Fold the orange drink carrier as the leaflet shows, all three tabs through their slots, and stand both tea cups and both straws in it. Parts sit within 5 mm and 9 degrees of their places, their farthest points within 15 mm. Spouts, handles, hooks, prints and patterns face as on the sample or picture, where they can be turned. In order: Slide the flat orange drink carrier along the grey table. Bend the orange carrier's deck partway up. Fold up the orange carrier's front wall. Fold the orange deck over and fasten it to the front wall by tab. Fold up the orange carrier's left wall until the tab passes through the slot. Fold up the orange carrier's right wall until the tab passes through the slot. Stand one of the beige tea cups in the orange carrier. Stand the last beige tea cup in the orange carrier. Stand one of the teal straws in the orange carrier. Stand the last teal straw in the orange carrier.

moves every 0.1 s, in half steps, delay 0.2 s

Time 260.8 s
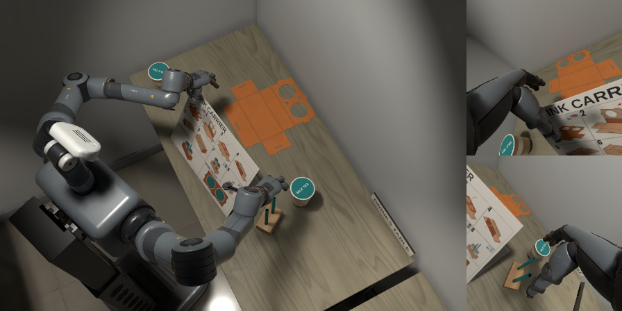C566 R515881381500600501564499576096t517487622i529606624m506607625r482607621e474774300 L460888483500600501435501424096t517513622i529394623m506393625r482393621e354858470

hold
L500490500
L500476500
L500460500
L500446500
L500442500
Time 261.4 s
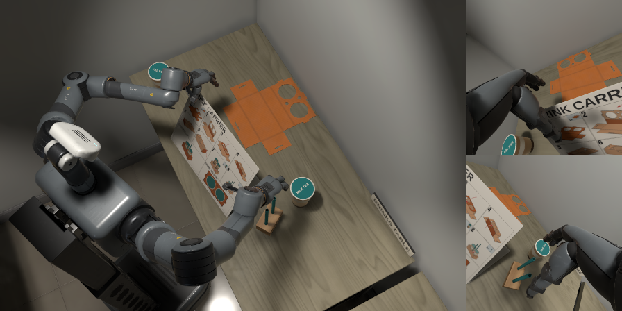C566 R516882381500600501564499576096t517487622i529606624m506607625r482607621e474774300 L460884483500600501435501424096t517513622i529394623m506393625r482393621e354857470

L500444500
L500456500
L500470500
L500482500
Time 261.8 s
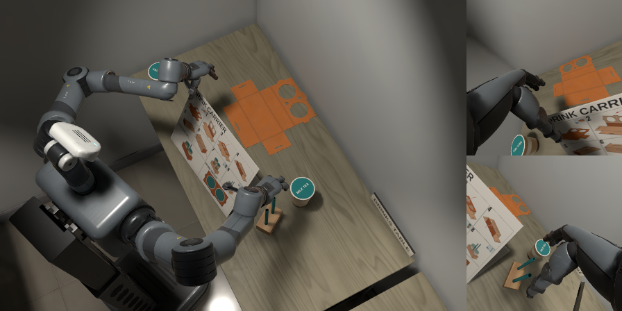C566 R516882381500600501564499576096t517487622i529606624m506607625r482607621e474774300 L460873482500600501435501424096t517513622i529394623m506393625r482393621e356853472

hold
hold
hold
B504500499
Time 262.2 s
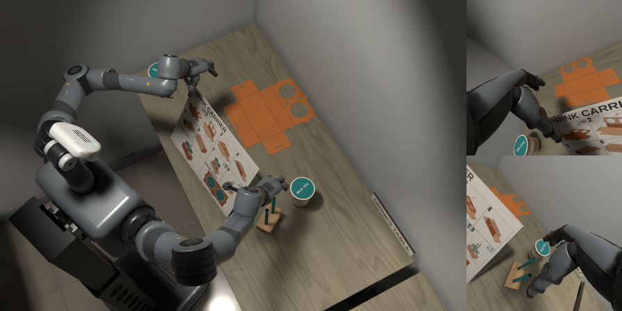C566 R516882381500600501564499576096t517487622i529606624m506607625r482607621e474774300 L460869482500600501435501424096t517513622i529394623m506393625r482393621e357851473

B513500495
B526500489
B539499484
B549499480
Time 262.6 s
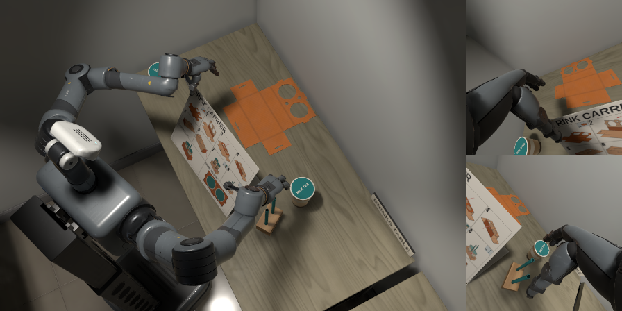C566 R516881382500600501565499576096t517487622i529606624m506607625r482607621e475774302 L461868483500600501435501424096t517513622i529394623m506393625r482393621e359851474

B555499479
R504502502 B559499479
B560499477
B558499478
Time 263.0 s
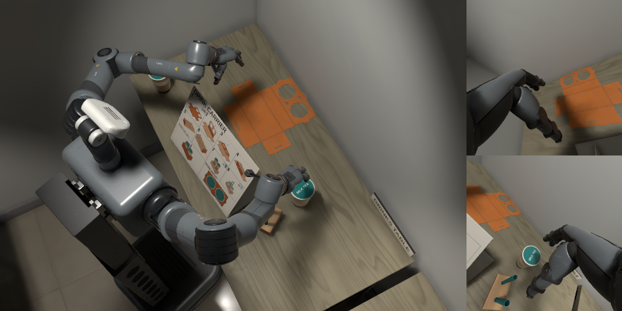C566 R535882392500600501570499572096t517487622i529606624m506607625r482607621e486774312 L486869496500600501430500428096t517513622i529394623m506393625r482393621e380851491

B552499480
B544499483
B534499487
B522500493
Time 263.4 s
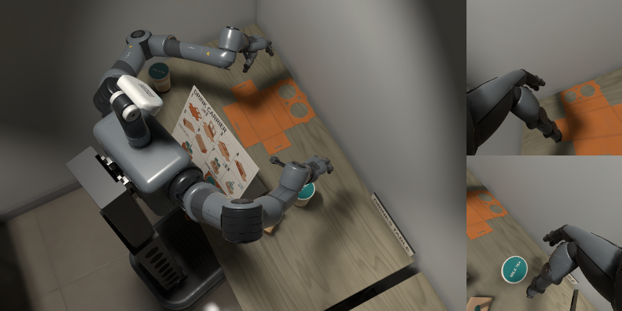C566 R554882400500600500574500567096t517487622i529606624m506607625r482607621e500774324 L512869508500600501426500433096t517513622i529394623m506393625r482393621e406851509

L491494495
hold
hold
hold
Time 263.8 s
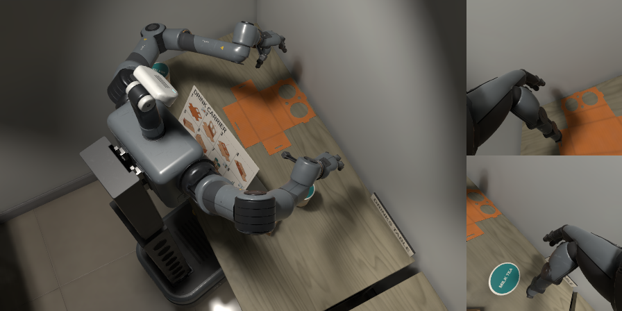C566 R561882403500600500575500566096t517487622i529606623m506607625r482607621e506774328 L521870511500600501424500435096t517513622i529394623m506393625r482393621e417851517

hold
hold
R502506501 L502506501
R498514499e500516500 L497514497e500516500
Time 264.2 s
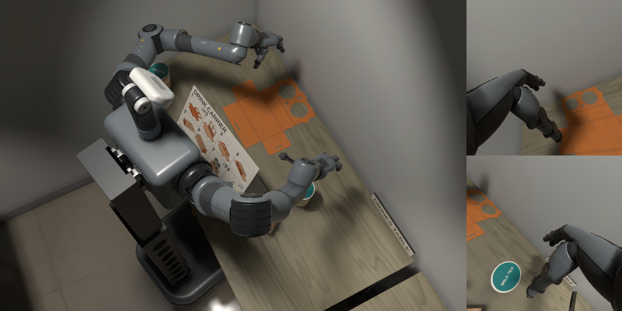C566 R559882402500600501575499566096t517487622i529606623m506607625r482607621e506774328 L520869510500600501424501434096t517513622i529394623m506393625r482393621e417851516

R497530497e499532502 L497530497e500534500
R498544499e503544500 L500544500e500544500
R502550501e507550495 L502550501e498544499
R502548501e505548497 L502548501e498544499
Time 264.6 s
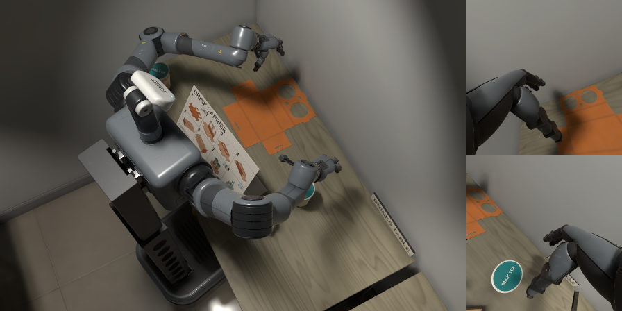C566 R559887402500600501575499566096t517487622i529606623m506607625r482607621e506778328 L519874510500600501424501434096t517513622i529394623m506393625r482393621e417855516

R500542500e501542498 L500542500e500542500
R498538499e499538502 L498538499e500540500
R498530499e490530505 L497528500e502536501
Re488516508 L499514502e503522503
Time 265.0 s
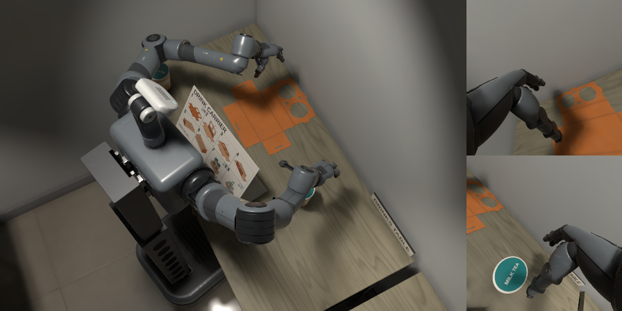C566 R560896402500600501575499566096t517487622i529606623m506607625r482607621e507788327 L520884511500600501424500434096t517513622i529394623m506393625r482393621e416865516

hold
R499500502
hold
hold
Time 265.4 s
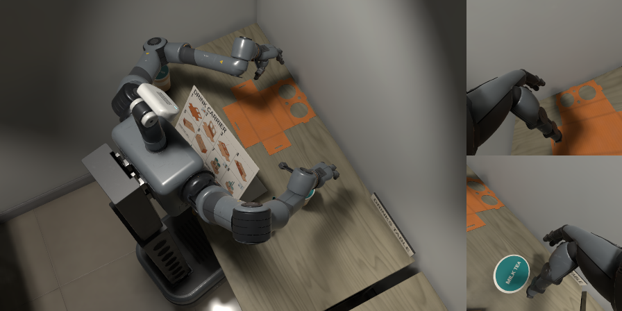C566 R559900402500600501575499566096t517487622i529606623m506607625r482607621e505792328 L520887511500600501424501434096t517513622i529394623m506393625r482393621e417870516

hold
Rt509506502i501505498m500502500
R500500500t535527502i502518491m500514497r499506498
Rt555560488i504531479m500528491r498519491
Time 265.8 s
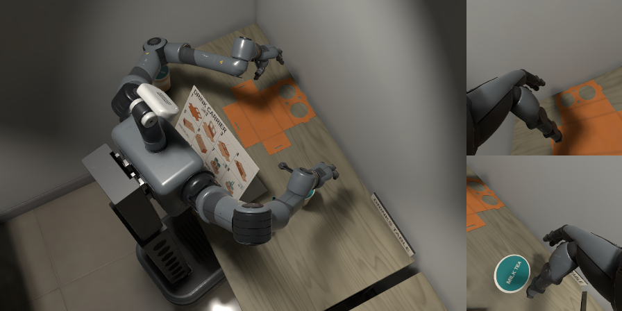C566 R559900402500600501575499566096t517487622i529606623m506607625r482607621e506792328 L520887511500600501424501434096t517513622i529394623m506393625r482393621e417870516

Rt545585467i504530477m500538481r497527485
Rt520573464i503523478m500532479r497531477
Rm500519484r498521482
Rm500510489r499512488
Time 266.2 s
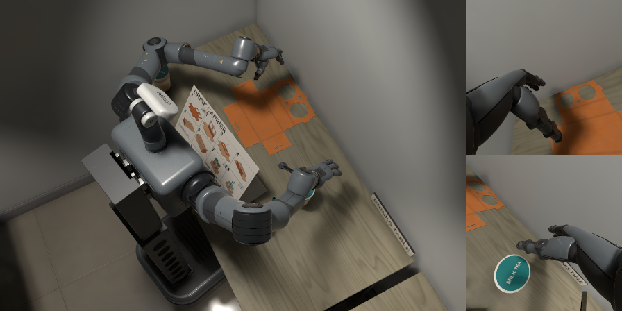C566 R559900402500600501575499566066t578557604i533637603m506642612r480630610e506792328 L520887511500600501424501434096t517513622i529394623m506393625r482393621e417870516

Rt496507496r499505494
hold
hold
R503500500
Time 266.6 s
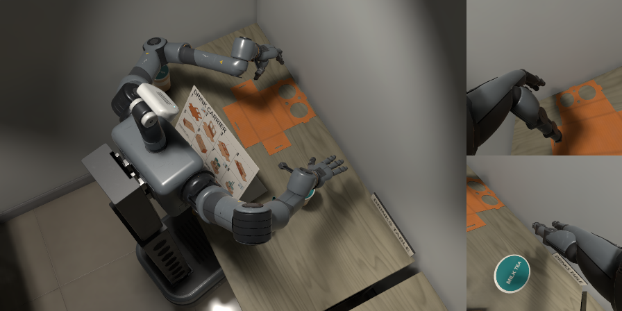C566 R559900402500600501575499566049t572586587i534646593m506656597r478647594e506792328 L520887511500600501424501434096t517513622i529394623m506393625r482393621e417870516

R507500498
R515498495500498497500
R521500491501496496500e505520475
R528502489501494496500e510530467
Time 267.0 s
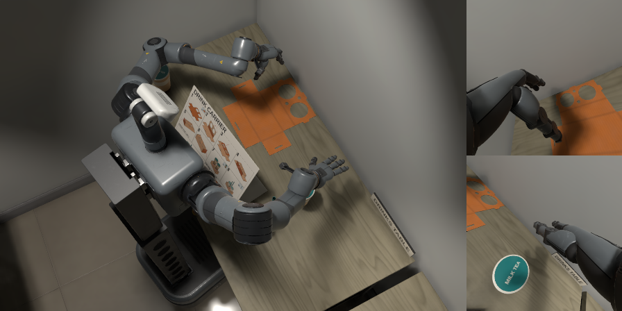C566 R560900402501600501575499566048t571587586i534646593m506657597r478647593e506792328 L520887511500600501424501434096t517513622i529394623m506393625r482393621e417870516

R532504488501494496500e514532468
R536510486501492496500e517536467
R536518486500490494500e520544467
R534524487498488496500e524550468
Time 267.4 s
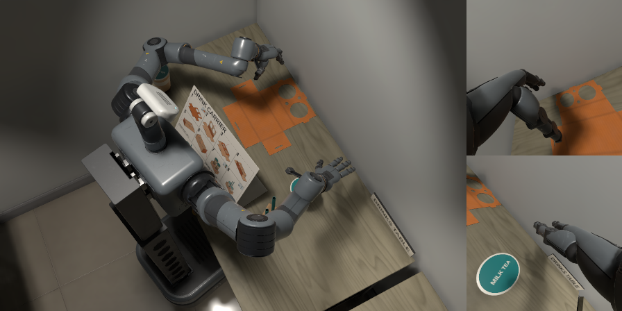C566 R567901399504600501572496569048t571587586i534646593m506657597r478647593e508798322 L520887510500600501424501434096t517513622i529394623m506393625r482393621e417870516

R532532490497484497500e527556471
R528544495497480497500e532562475
R520554501497476497500e537566484
R512562510496472499500e539568488
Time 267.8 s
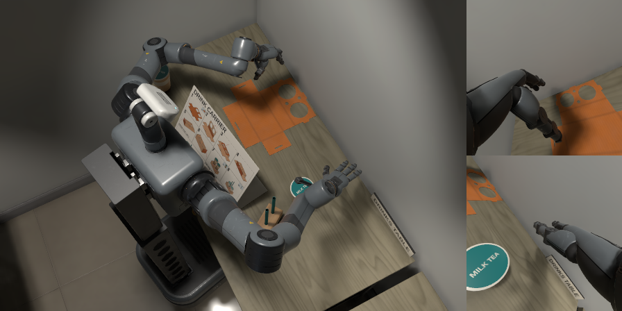C566 R574907397505600500564496577048t571587586i534646593m506657597r478647593e513808316 L520888511500600501424501434096t517513622i529394623m506393625r482393621e417870516

R503568521493468499500
R494572532493464499500
R486574541496460499500e545568518
R477572554497456500500e548562530 L500500500
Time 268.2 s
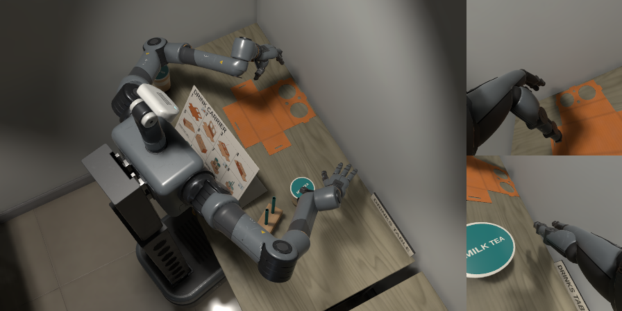C566 R575922400505600498544500590048t571587586i534646593m506657597r478647593e522824313 L520887510500600501424501434096t517513622i529394623m506393625r482393621e417870516

R468564568497454500500e549558542
R459558578499454502500e548556552
R452544590502452501500e546548560
R443530601503452503500e547542571
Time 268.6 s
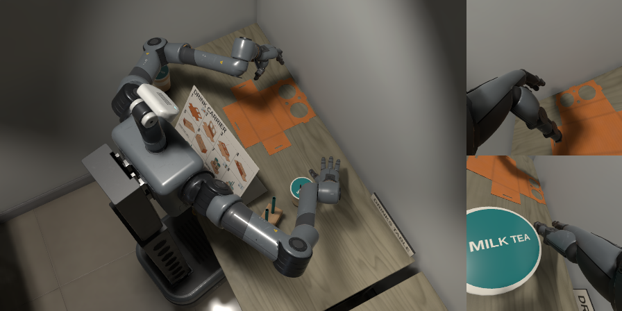C566 R570936412505600497516502599048t571587586i534646593m506657597r478647593e533838320 L520887510500600501424501434096t517513622i529394623m506393625r482393621e417870516

R437518604503454505500e542530578
R433506600503456505500e534522577
R432496592506458505500e529514580
R437490577506462505500e521506571
